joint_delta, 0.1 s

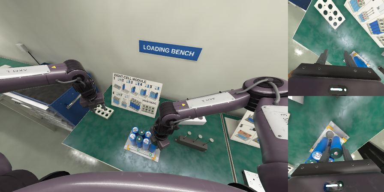R joints 90 27 -113 124 -65 -10 64, 301 -54 142, -5 9 -99, -87 -49 0, 39. L joints 120 58 -130 110 -71 10 -21, 447 298 237, 0 0 -100, 34 -94 0, 52. Torso joints 880. Base. Camera 135 6 738, 66 3 -75, 5 -100 0

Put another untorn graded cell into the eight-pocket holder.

R500498498499498497501490 B500500500
